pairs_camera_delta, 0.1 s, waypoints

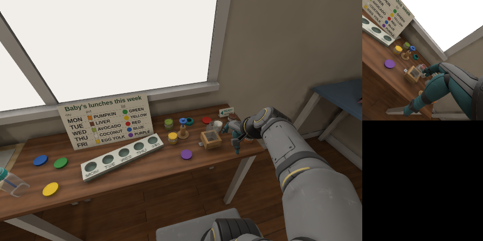R 182 74 593, 0 73 69, -23 -67 71, 81, tips 13 -10 103, 20 89 104, 5 90 105. Base. Camera 698, 0 -73 -69

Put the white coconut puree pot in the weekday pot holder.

position x=+0 y=+0 z=+0 | base forward=+69 left=-67 turn_left=+1.1
